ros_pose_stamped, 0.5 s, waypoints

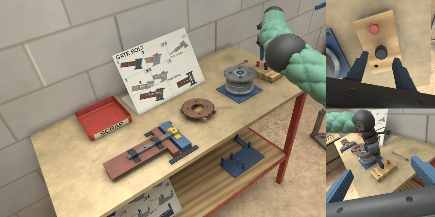R 565 -549 292, 74 62 -27, 62 -78 -8, 110. L 743 -347 107, 0 0 -100, -75 -67 0, 46. Base. Camera 424 875 767, 52 -59 -62, -81 -58 -12
right_pose: {position: {x: 0.5652, y: -0.5491, z: 0.2919}, orientation: {x: -0.759, y: -0.243, z: -0.559, w: 0.229}}
right_gripper: {position: 0.1100}
left_pose: {position: {x: 0.7430, y: -0.3475, z: 0.1073}, orientation: {x: -0.913, y: 0.409, z: 0.000, w: 0.001}}
left_gripper: {position: 0.0463}
base: {forward: 0.0000, left: 0.0000, turn_left: 0.000}

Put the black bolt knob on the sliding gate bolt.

right_pose: {position: {x: 0.5652, y: -0.5487, z: 0.2921}, orientation: {x: -0.758, y: -0.243, z: -0.560, w: 0.228}}
left_pose: {position: {x: 0.7418, y: -0.3473, z: 0.0685}, orientation: {x: -0.912, y: 0.409, z: 0.001, w: 0.000}}
base: {forward: 0.0000, left: -0.0001, turn_left: 0.000}
